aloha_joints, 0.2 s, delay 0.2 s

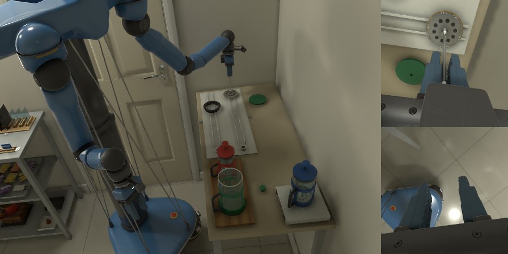R joints 15 -9 132 0 -106 160, 401 -300 217, 28 -8 -96, 7 -99 10, 39. L joints 75 29 72 0 -101 138, 215 727 157, 0 0 -100, -54 84 0, 13. Torso joints 845. Base. Camera 1020 -719 1136, -48 61 -63, 83 54 -12
[1.313, 0.510, 1.256, -0.001, -1.764, 2.405, 0.14, 0.255, -0.155, 2.300, -0.004, -1.851, 2.796, 0.42, 0.845, 0.000, 0.000, 0.000]

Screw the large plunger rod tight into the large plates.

[1.313, 0.510, 1.253, 0.000, -1.763, 2.785, 0.01, 0.254, -0.155, 2.300, -0.005, -1.851, 2.796, 0.42, 0.845, 0.000, 0.000, 0.000]
